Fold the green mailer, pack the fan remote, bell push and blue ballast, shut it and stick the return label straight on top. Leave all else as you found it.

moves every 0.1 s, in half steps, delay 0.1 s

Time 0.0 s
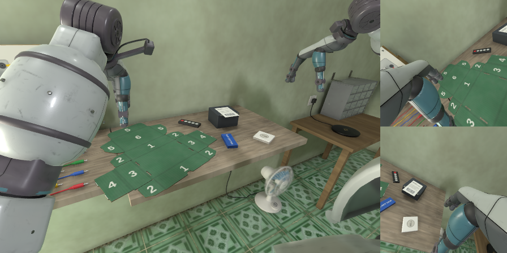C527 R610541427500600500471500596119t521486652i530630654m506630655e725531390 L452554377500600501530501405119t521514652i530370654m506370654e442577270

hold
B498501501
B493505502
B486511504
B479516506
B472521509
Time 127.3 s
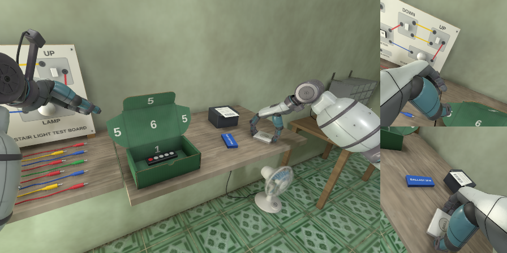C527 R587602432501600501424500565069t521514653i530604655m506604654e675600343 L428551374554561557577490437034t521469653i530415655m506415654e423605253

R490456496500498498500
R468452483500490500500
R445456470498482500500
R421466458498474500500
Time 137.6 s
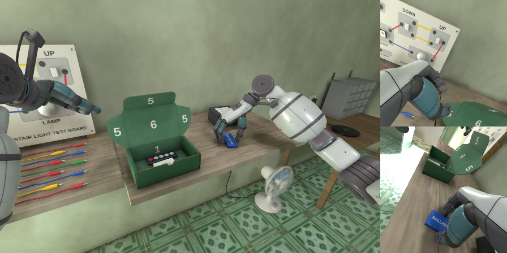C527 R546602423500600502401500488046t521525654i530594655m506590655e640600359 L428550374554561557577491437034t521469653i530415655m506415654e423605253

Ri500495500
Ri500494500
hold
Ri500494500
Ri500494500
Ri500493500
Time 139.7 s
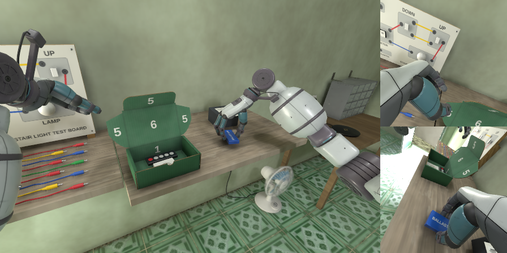C527 R545595422501600502401501487040t521527653i530586655m506588654e639597360 L428550374554561557577490437034t521469653i530415655m506415654e423605253

R432458440500488500500
R420462434500486500500
R414464431500486500500
R410468431500486500500
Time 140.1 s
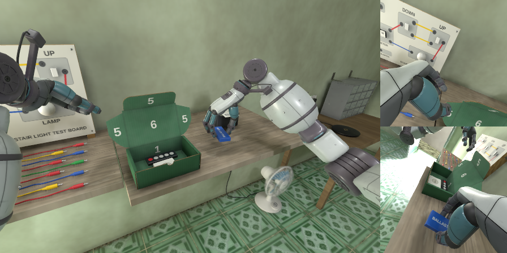C527 R531587409501600502402501479040t521527653i530586655m506588654e630595362 L428551374554561557577490437034t521469653i530415655m506415654e423605253

R408470433500486500500
R408476435498486500500
R406480437498486500500
R402486439500486500500e424486504
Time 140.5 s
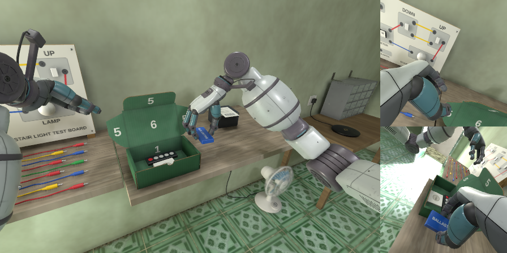C527 R512581396501600502405502469040t521527653i530586655m506588654e615593364 L428551374554561557577490437034t521469653i530415655m506415654e423605253

R398492445500484502500
R397496453500484502500
R403504463500486502500
R415510471500490500500
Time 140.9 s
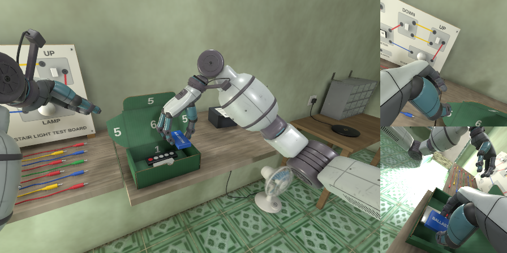C527 R491580385501600502409502459040t521527653i530586655m506588654e598590365 L428551374554561557577490437034t521469653i530415655m506415654e423605253

R442526484500494502500
R470542493500496502500
R492560500t504523495m500492498
R500566500
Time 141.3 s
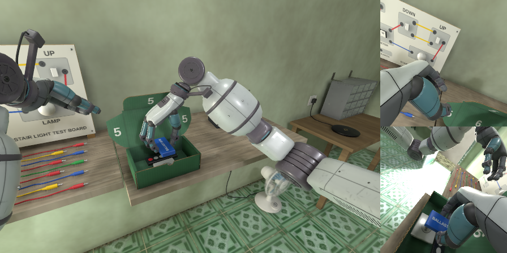C527 R480586382501600502411502455040t521527653i530586655m506588654e588591363 L428551374554561557577490437034t521469653i530415655m506415654e423605253

R502560500
R500544500
R500528500
R500518500
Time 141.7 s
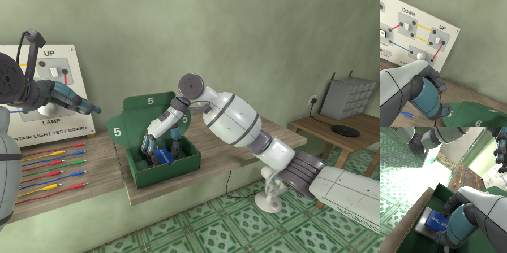C527 R480597382500600502411501455040t522527653i530586655m506587654e591598360 L428551374554561557577490437034t521469653i530415655m506415654e423605253

hold
Rt501524494m500494498
R500504500
hold
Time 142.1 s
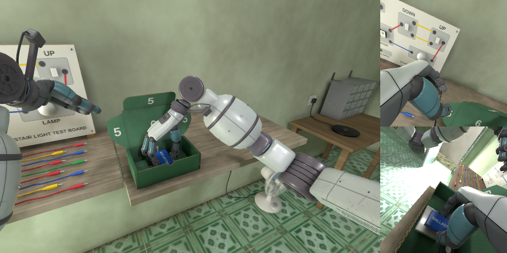C527 R480598382500600502411501455040t522527653i530586655m506587654e591599360 L428550374554561557577491437034t521469653i530415655m506415654e423605253

Rt501518496i499488497m500495498
Rt501506499i500496499m500498499
R500502500t501500500i500501500m500500501
R500498500t501500500m500501500
R500494500t501500500i500501500m500501500
R500480500t500499500i500501500m500501500
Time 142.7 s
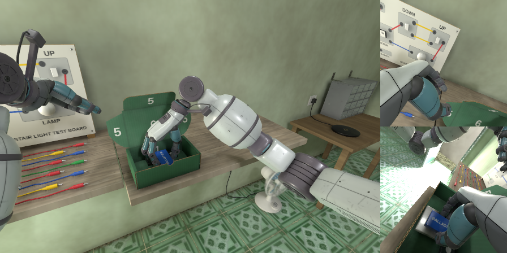C527 R480598382500600502411501455043t522525653i530588655m506588655e591599360 L428551374554561557577490437034t521469653i530415655m506415654e423605253

R500462500t500497500i500503500m500503500
R500444500t499494500i500508500m500506500
R500436500t499496500i500506500m500506500
R500442500t500499500
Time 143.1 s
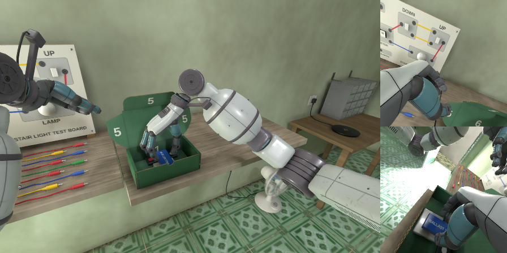C527 R480592382500600502411501455049t522522653i530592655m505591654e590595361 L428550374554561557577490437034t521469653i530415655m506415654e423605253

R500458500
R500478500t500501500
hold
hold
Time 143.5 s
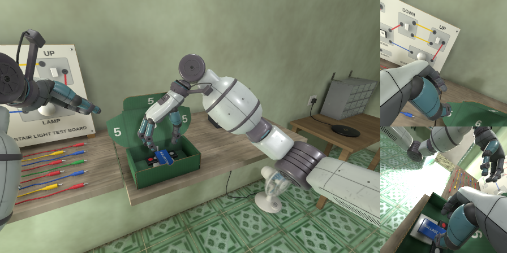C527 R480582382500600502411501455054t522521653i530595655m505595654e587590363 L428550374554561557577490437034t521469653i530415655m506415654e423605253

hold
R508482506496510502500t500501500 L496510508496502498500
R514462510490520504500t500505500i500497500m500499500 L494522516492502496500
R525438519482534507500t500502500i500499500e528486511 L493526518492502496500
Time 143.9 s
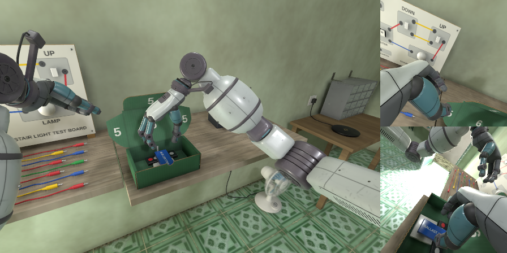C527 R481580382500600500409500459053t522521653i530595655m505595654e588590363 L427552375555562556577489437034t521469653i530415655m506415654e423605254

R533424521476544509500t500503500i500498500 L496522516494502496500
R541416523474552511500t500499500m500498500 L498512510496502498500
R543422519472554511500
R543432519472554511500
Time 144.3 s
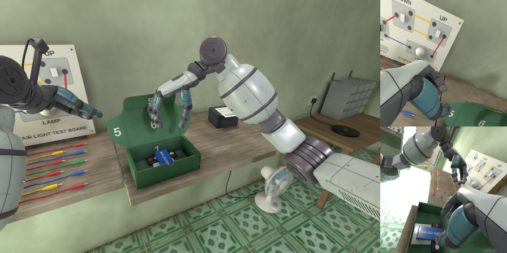C527 R488564386490598484401489491049t522524653i530593655m505593654e594587365 L427556378558562553575484436034t521469653i530415655m506415654e424605255

R543438521472552511500
R543448523472552511500
R541458525472554511500
R541470529472554509500
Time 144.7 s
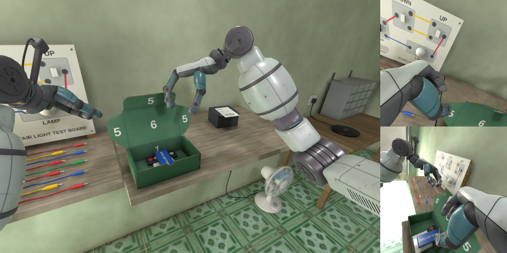C527 R496552390474592471406483531049t522523653i530593655m506593654e604589366 L427556377558562553575484436034t521469653i530415655m506415654e424604255

R539478533472554511500
R539488537472554511500
R535496541472552511500
R535504547472552511500
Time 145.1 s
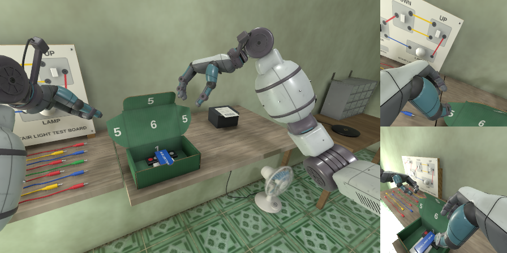C527 R504547397455583467427487567049t522523653i530593655m505592654e613593365 L427556377558563553575484436034t521469653i530415655m506415654e424604255

R530514551472552509500
R528520557472554509500
R526526561472554509500
R524534563474554511500
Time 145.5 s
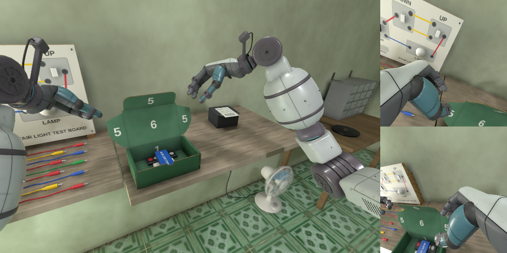C527 R509549408437572471458500591049t522523653i530593655m505592654e619598362 L427556377558563553575484436034t521469653i530415655m506415654e424604255

R520536563476550509500
R514532550480540507500
R509522536486528504500
R503512518494514502500
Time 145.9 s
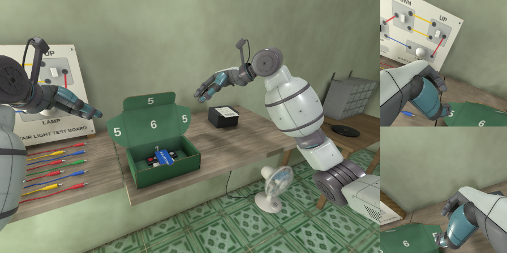C527 R513555420425563482488514598049t522523653i530593655m505592654e621604360 L427556378558563553575484436034t521469653i530415655m506415654e424604255

R500504506498506500500
hold
hold
R490508498t500502500i500498500m500498500 L506508506t500498500i500501500m500502500
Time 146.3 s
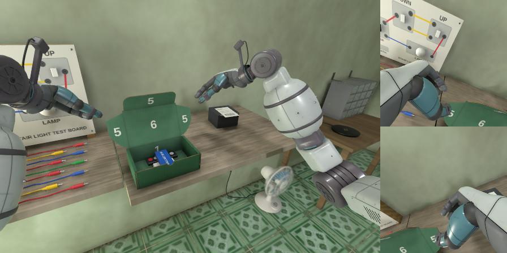C527 R513556422424563484492516598049t522523653i530593655m505592654e621605359 L427556377558563553575484436034t521469653i530415655m506415654e424604255

R480518495t500505500i500495500m500495500 L514518514t500495500i500505500m500505500
R466528491500498500500i500495500 L525530523t500495500
R458534491t500505500i500495500m500495500 L531534527t500495500i500505500m500505500
R458534491t500505500i500495500m500495500 L531534529t500496500i500505500m500505500
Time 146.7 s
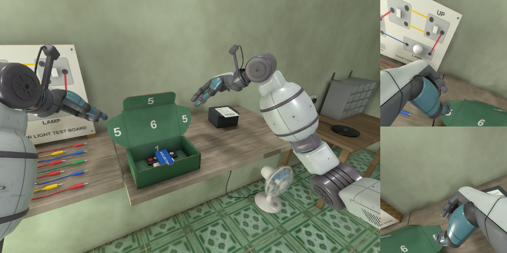C527 R508560420424563483491516598041t522527653i530588655m506588654e619606359 L430560381558563553575484436025t522465653i530420655m506419654e425606256

R462532491i500495500m500495500 L529532527t500496500i500505500m500505500
R468526493t500505500i500495500m500495500 L525526521t500496500i500505500m500505500
R476522493t500505500i500495500m500495500 L520520517t500496500i500505500m500505500
R486510498502500500500t500505500i500495500m500495500 L512510510t500495500i500505500m500505500
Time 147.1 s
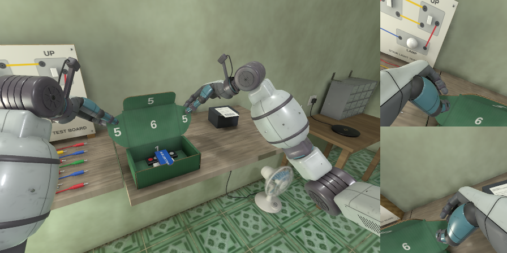C527 R501567419424563483491516598029t522532654i530582655m506582654e615610357 L436566386558563553575484436014t522460653i530425655m506425655e429610259

R494504498t499505500i500495500m500495500 L506506504t500495500i500505500m500505500
R498500500t499505500i500495500m500495500 Lt500495500i500506500m500505500
Rt500505500i500495500m500495500 Lt499495500i500506500m500505500
Rt500505500i500495500m500495500 Lt499495500i500505500m500501500
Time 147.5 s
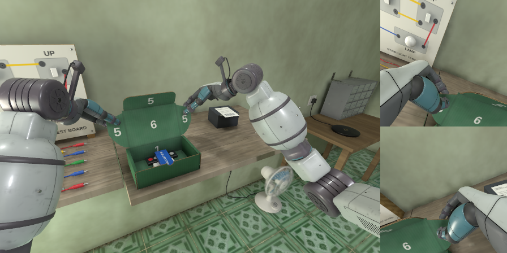C527 R500568419424563484491515598017t521538654i530575655m506575654e614611356 L437567387558563553575484436003t522455654i530432655m506431655e430611259

Rt500505500i500494500m500495500 Lt500497499i500502499m500501499
Rt500505500i500494500m500495500 Lt501493497i500504497m500502498
Rt500506500i500494500m500495500 Lt501489495i500507496m500504497
Rt500506500i500495500m500495500 Lm500504498
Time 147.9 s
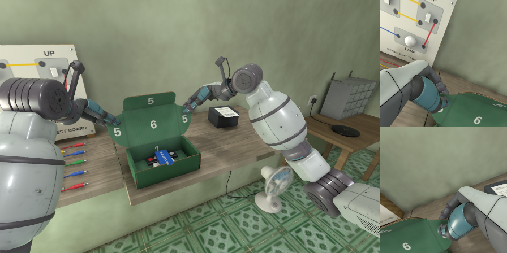C527 R500568419424563484491515598005t522544654i530569655m506570655e614611356 L437567387558563553575484436001t522453653i530433654m506432654e430611259

Rt500501499i500498499m500499499 Lt501489497i499507498
Rt500505498i500496498m500499499
Rt501510496i500494497m501498498
Rt501513496i499492497m501496498
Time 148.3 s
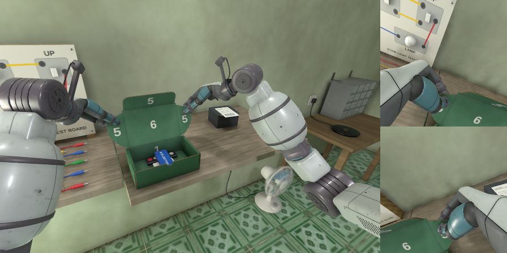C527 R499568419424563483491515598001t522546653i530567655m506568654e614611356 L437567387558563553575484436000t522453653i529433655m505432654e430611259

hold
R500500500500502500500
R502498496502508498500 L502500498500494504500
R502498492504516496500 L504498494500484506500
R504496484506528494500 L510496488498470510500
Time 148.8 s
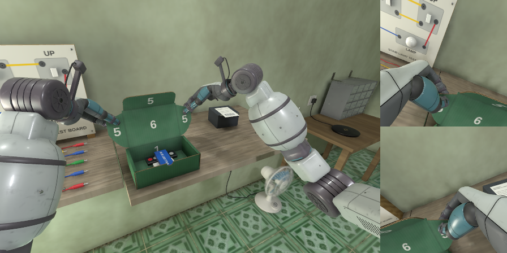C527 R500568418424564487495515599000t521547653i529567654m506568654e614611356 L437567387555563554577486438000t522453653i529433655m505432654e430611259

R505494478508540492500 L516496484498460512500
R503494474510546490500 L521494481500454514500
R501496472512548490500e476490503 L523496481500454514500
R499496470512546494500e470490503 L525496483502454512500
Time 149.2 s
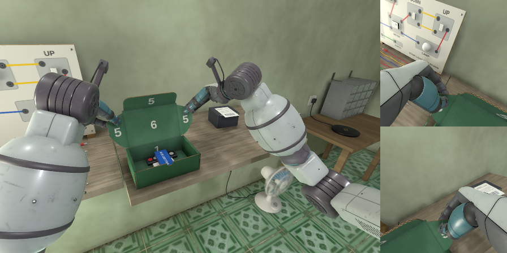C527 R501567415427567511523508597000t521547653i529566654m506569655e612611356 L439566384533567566592492463000t521453653i529434655m505431655e431612260

R499498466510544496500 L527498483504454510500
R497498466504538502500 L529500483506460502500
R497500468500532508500 L528500485506468496500e523506527
R495504470498526514500 L528504487508476490500e523512521
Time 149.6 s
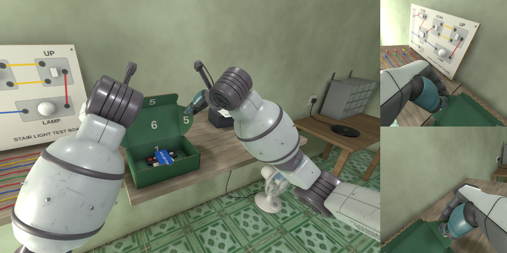C527 R501566409434566536550503586000t520548653i529566654m506570655e605611356 L443565380509566575600497491000t521452653i529433655m505430655e435613264

R495506470498522516500t503510497m500493497 L530504487510480488500e526520515
R493508468497518518500 L530506487514484486500e530528511
R493510468497516520500 L530510489516484486500e532530507
R491512470497514522500 L530512489518486485500
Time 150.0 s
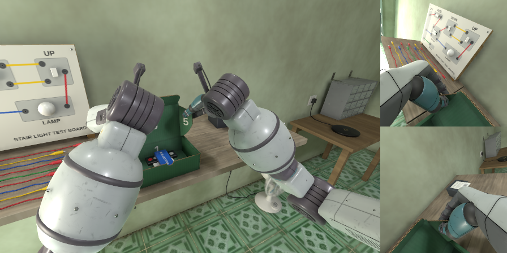C527 R501566404432558545562511578000t521548653i529566654m506568654e599615353 L448565377503558581599489505000t521452653i529433655m505432654e439616267

R491514472499514524500 L530512491518486485500
R491514474499514526500 L528516493520486485500
R489516474499514526500e485538470 L528516493520488485500
R489516476499512528500m500497499 L528518495520488485500
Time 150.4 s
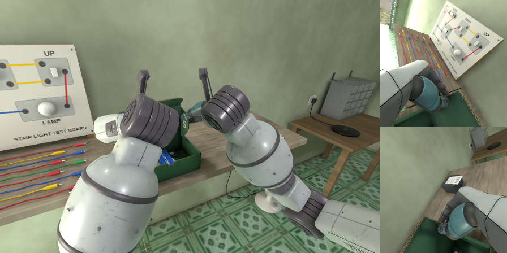C527 R500567398428546553567523571000t521546653i529566654m506568654e595622347 L453566374498545589597478513001t522453653i529433655m505431654e446624267

R489518480499510528500 L526518499521490483500
R488516484497506522500 L524518503516494484500
R486512490498504516500 L518516505512498488500e524524497
R486510494498500510500t504513496i500493498m500492497 L514512508506500492500e512512498
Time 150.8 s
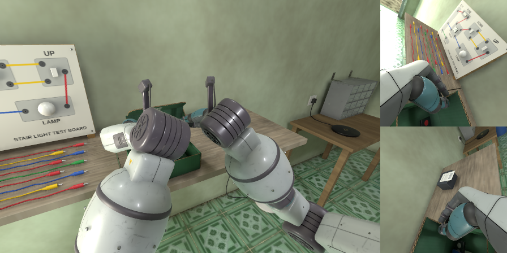C527 R500568394427534559568533565004t520545654i529567655m506573656e593629341 L456567372494534594593467518006t521456654i529432655m505427656e454631266

hold
hold
R490506500
Rt503512496i500493497m500490496 Lt503487496i500507498m501509497
R490508498500494504500t503510497i500494498m500491496 L512510510504506498500t503489496i500505498
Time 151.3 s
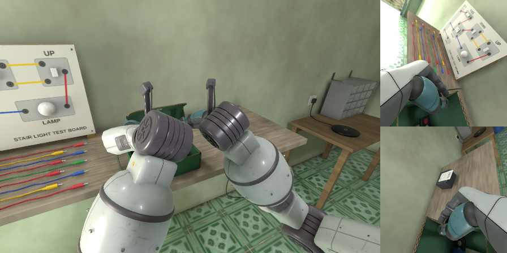C527 R500569394427532560568535564006t521545654i530568655m506574656e592630340 L457568372493532594592465519006t521456654i529432655m505426656e454632266

R490510496504492506500t503509497i500495498 L514512508508504500500t502490497m501508497
R492514492512492508500i500496499 L518516505514502504500t501491497i500505498
R494518488520492511500t502509498i500496499m500492497e549532479 L520520501520502509500t501491497m500508497
R497526482526492515500e565540472 L520526495526502515500t500492498i500505499
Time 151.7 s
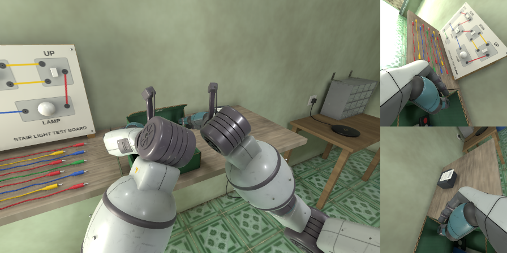C527 R500570393425527561566534567008t522543654i530568655m505574656e595633338 L458569372491527596593467518007t522456654i530431655m506426656e455635263

R501530480530494517500t500509498e573544464 L520530491532504517500
R503532478532494513500 L518534487529504519500
R505532480532494509500t499509498 L514534486525506521500t500493498
R505532482530494505500 L512532488519506523500i499505498e486524422
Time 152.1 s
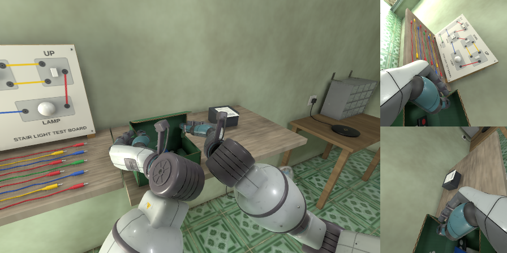C527 R501573390423508563563525574009t524543654i530571656m505573656e608641332 L460572369488507599596476513008t523456654i531430656m506427656e455643249

R504532484528496501500t498508498 L510532488515504522500t499493498e482514429
R506530486526496495500m501493497 L508532488509504524500
R508530490524496491500 L504532490505502524500
R508528494524498489500e556498496 L500530490503502524500
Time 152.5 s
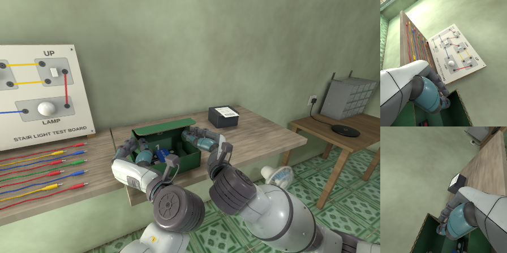C527 R504578387422494563562510578007t524544654i530571656m505571655e621645327 L462577365489494599599491510006t523456654i530430655m506429655e452646235

R508526496522498491500e552494500 L498528492503502524500
R508522500518498491500 L496524496501502520500
R504516500512498492500 L496516498500500514500
R500510500 L498510502
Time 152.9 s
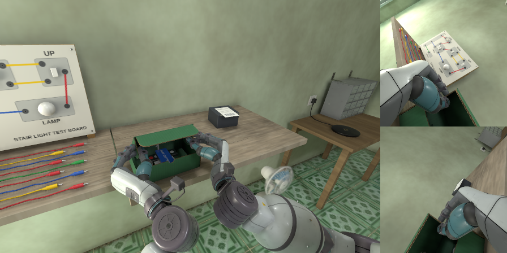C527 R506583386422490562563493578004t522545654i530570656m506568654e631644326 L462581363491490599599507510002t522454653i530431655m506432654e449646226

hold
L500506504
hold
Lt500497499i500504499m500501500
L500506502t500499500i500501500
Lt500501500i500499500m500499500
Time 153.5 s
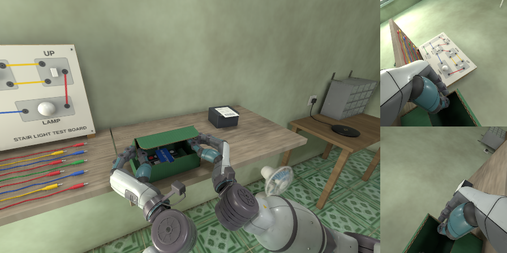C527 R507583386422489561562491578003t522546654i530570656m506568654e632644326 L461582362490489599599510511002t522454653i530431655m506431655e448646225

Rm500499500
L498504502t500501500i500499500
Lt500502500m500499500
Rt499504498m500498499 L498502498t500503500i500497500m500497500
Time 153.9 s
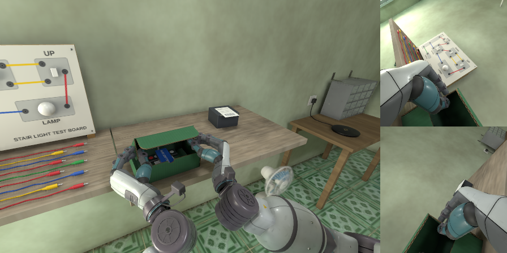C527 R507583386422489561562491578003t522546654i530570656m506568655e632644326 L461582362491490599599510510005t522455653i530429655m506430655e448646224

L498502496t500507500i500492499m500492500
L498500490t499509500i500486499m500488499
R498504502i499493498 L507500472t499511500m500487500e493500478
L515502454t500512500i500490500m500489500e493502466
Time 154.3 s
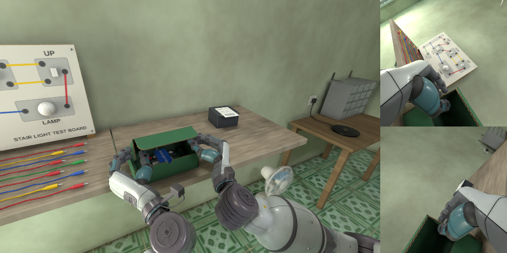C527 R506583386422490561562491578002t522546653i530569655m506568654e632644326 L461583361491490599599510510023t522463653i530418655m506420654e448646223

L510500442t500512500i500492500m500490500e489500452
L494498440t500512500i500491500m500491500e482492441
L468490449498504500500t500512500i500490500m500490500e462476439
L449486468494508496500t500512500i500490500m500489500e444458442
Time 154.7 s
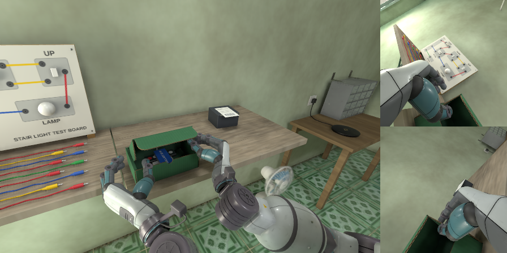C527 R507583386421490561562490578002t522545653i530568655m506568654e632644326 L462582349491490599599510510050t521477653i530407655m506407654e446646214

L444480504482520491500t500511500i500489500m500489500e423432466
L451474537472532489500t500507500e406408489
L456472553466538487500t500503500e400392501
L458474557464540485500e404380505
